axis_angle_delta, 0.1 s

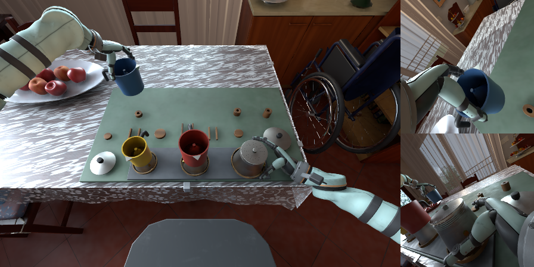R 370 -173 821, -1 97 -23, 100 1 0, 81, tips 13 -27 94, 18 105 94, 4 106 95. L 653 267 932, 0 0 -100, -91 41 -1, 81, tips 12 13 102, 18 -92 102, 3 -91 103. Head 0 49. Camera 153 0 1319, 52 0 -85, 0 -100 0

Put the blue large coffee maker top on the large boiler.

right position: 0.0 1.2 -0.2; rotation: -0.94 0.35 -0.06 0.1; gripper: 8.0; thumb: 0.0 0.5 0.3; index: 0.0 -0.5 0.4; middle: 0.0 -0.6 0.4
left position: -1.7 -2.4 4.4; rotation: -0.42 0.03 0.91 1.2; gripper: 7.6; thumb: 0.0 -2.3 0.3; index: -0.1 1.7 0.4; middle: 0.0 0.8 0.1
